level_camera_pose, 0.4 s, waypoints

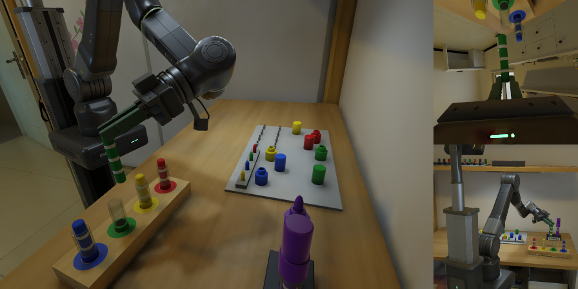R -188 142 359, -80 38 -46, 49 -2 -87, 16. Base. Camera 370, -2 44 90, 100 5 0
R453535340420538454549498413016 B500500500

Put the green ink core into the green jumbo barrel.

R450539335419535452551499414010 B500501499
